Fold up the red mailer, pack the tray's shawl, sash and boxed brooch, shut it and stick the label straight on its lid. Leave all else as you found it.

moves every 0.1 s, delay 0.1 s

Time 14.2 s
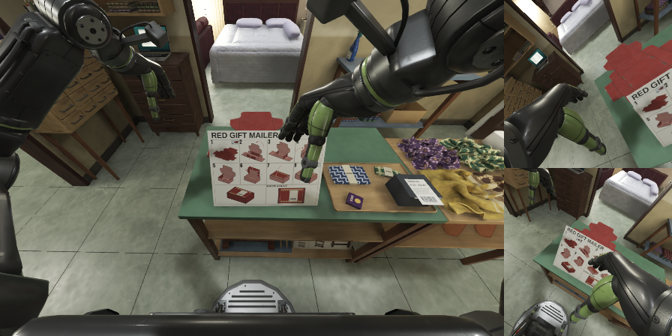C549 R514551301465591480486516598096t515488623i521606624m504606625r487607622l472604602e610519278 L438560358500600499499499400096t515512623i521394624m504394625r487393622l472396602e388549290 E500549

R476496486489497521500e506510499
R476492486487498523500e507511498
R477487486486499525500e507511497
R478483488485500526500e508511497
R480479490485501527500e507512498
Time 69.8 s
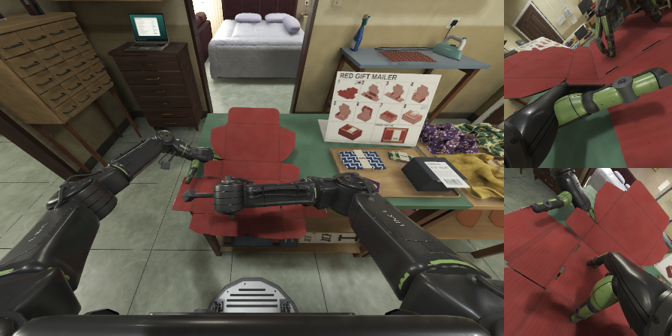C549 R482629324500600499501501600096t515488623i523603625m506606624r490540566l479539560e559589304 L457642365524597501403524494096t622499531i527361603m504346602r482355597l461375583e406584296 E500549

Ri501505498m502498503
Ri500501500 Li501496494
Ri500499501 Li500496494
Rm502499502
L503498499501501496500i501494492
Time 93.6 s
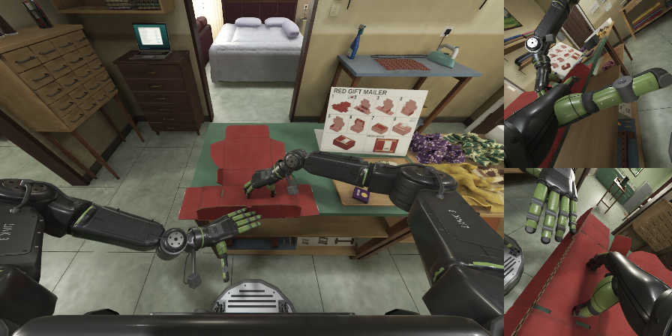C549 R507646340498600501400498502085t515497624i524597625m507597625r491540566l479539559e590577300 L485651298535592517416539461096t622499531i527357596m504346602r483355597l457376583e384573283 E500549

L487504492501506495500l496498496
L490503495501504496500l500497495
Rt502511502 L492501496502503495500l505496495
L492503495501503497500l508495494
L489507495501504498500l509496494
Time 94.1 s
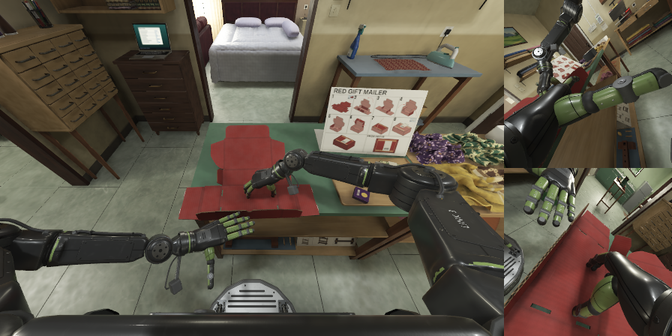C549 R507646341498600501400498502085t515497625i524597625m506596625r491540566l479539559e590577301 L479653294544588516417547470096t622499531i527357596m504346602r482355597l461372578e377580268 E500549

Rt502510501 L488508494501506497500e499492504
Rm500494501 L488507491501507496500l499500500
L489507490501507495500l494501502
L492505493500505496500l495502503
L497503497500503499500l498504505
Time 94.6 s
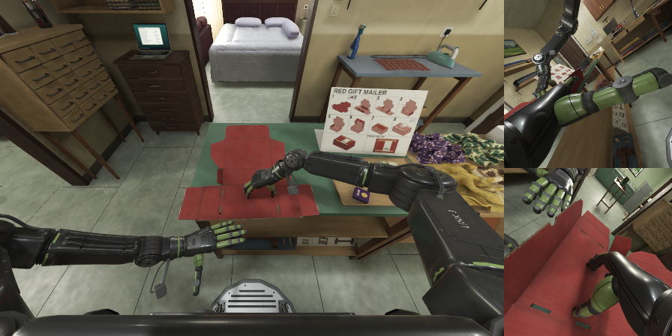C549 R507647340498600501400498501085t515496624i524597625m506596625r491540566l479539559e590577300 L473657290552585513418553480096t622499531i527357596m504346602r482355597l461372579e377575272 E500549

Ll500503505
Ll501503504
hold
Ll500501501
Rm500495501
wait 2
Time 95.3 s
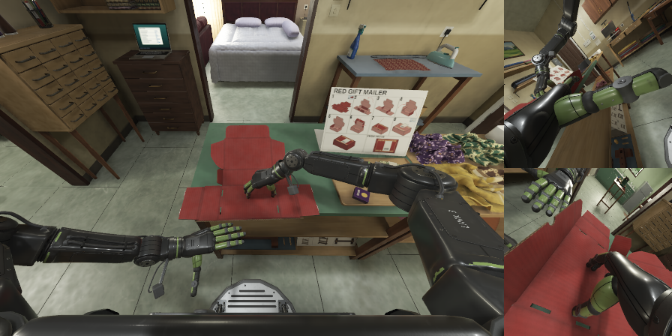C549 R507647340498600501400498501085t515497624i524597625m506596625r491540566l479539559e590578300 L473657290552585513418553481096t622499531i527357596m504346602r482355597l462377585e377575272 E500549

L483503498499498502500e493496489
L466507495498497505500e486490478
L458509494498497506500e485488475
L459508494498497506500e487489475
L460508494498497506500e488489475
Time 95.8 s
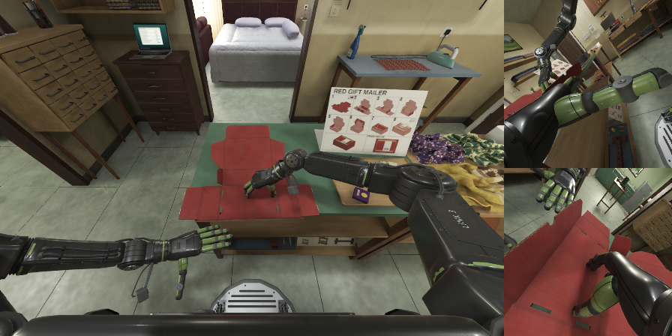C549 R507647341498600501400498502085t515497624i524597625m506596625r491540566l479539559e590578300 L457661288545589513415546476096t622499531i527357596m504346602r482355597l462377585e372571262 E500549

L461506496498497506500e490489477
L469496508499498505500e492486484
Rm499495500 L477486521499498504500e494484490
L481481528499498504500e496486493
Rm500496500 L483479530499499504500e497488495
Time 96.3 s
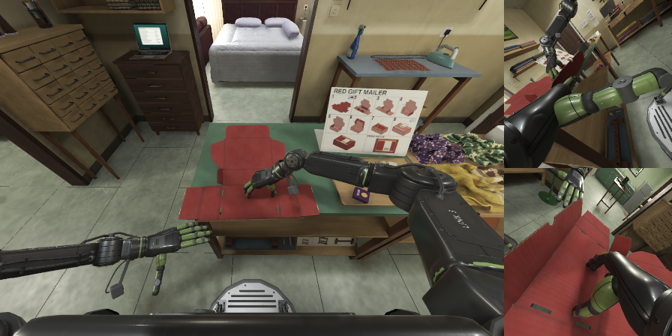C549 R507647340499600501400499501085t514496624i524597625m506596625r491540566l479539559e590578301 L441658294536592512412538472096t622499531i527357596m504346601r482355597l462377585e368564254 E500549

Rt503510502m500496501 L491475535498502505500l499500500e499488503
L501472539497505508500e503488516
R503510497 L512472536496507512500r497498498e507485528
L521475530496506514500m499496494r497498498l501500500e511481536
Rt503509501 L531482528497505513500r499500500e517483543
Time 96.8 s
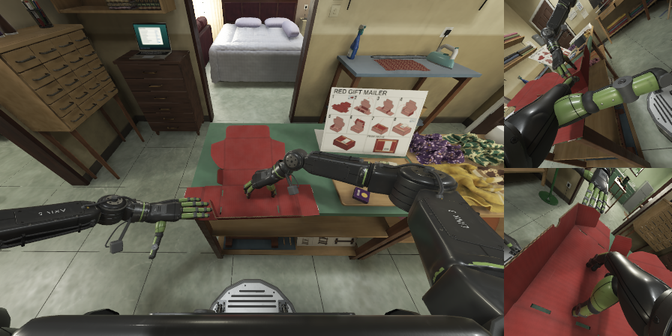C549 R507646340499600501400499501085t515496625i524597625m506596625r491540566l479539559e591577300 L442645312520598505404521479096t622499531i527357596m505347602r481354596l461377585e370556264 E500549

L537491526497505511500m498495494r501500500e525492548
L536500514498508508500m498495494e524499541
Rm500497501 L530505499499511505500i500500501m500497496r501501500e518502528
L520508489500509503500i501502503m501501502e511507515
L512508487500506501500
